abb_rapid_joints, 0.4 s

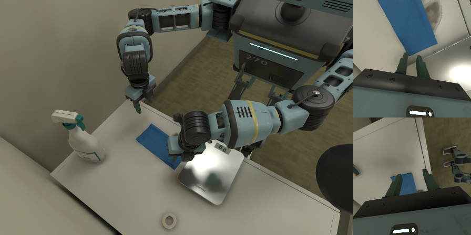R joints 115 57 -75 100 87 -99 -43, 527 -333 895, 1 0 -100, -100 8 -1, 54. L joints 124 -11 -98 43 -80 72 -84, 626 -110 859, 10 -21 -97, -67 71 -22, 23. Torso joints 341. Camera 879 51 1528, -48 -32 -82, -55 84 -1
T_ROB_R: MoveAbsJ [114.6,57.1,-75.4,100.1,87.3,-98.6,-43.0], vmax, fine, tool0;
T_ROB_R: g_MoveTo 54.0;
T_ROB_L: MoveAbsJ [123.7,-10.9,-98.3,42.7,-79.5,72.5,-84.5], vmax, fine, tool0;
T_ROB_L: g_MoveTo 22.5;
Set_torso [341.4];

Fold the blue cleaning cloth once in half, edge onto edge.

T_ROB_R: MoveAbsJ [114.4,67.5,-72.4,110.1,91.1,-101.1,-38.2], vmax, fine, tool0;
T_ROB_R: g_MoveTo 60.0;
T_ROB_L: MoveAbsJ [124.6,-11.9,-99.2,44.3,-81.2,74.7,-98.3], vmax, fine, tool0;
T_ROB_L: g_MoveTo 25.6;
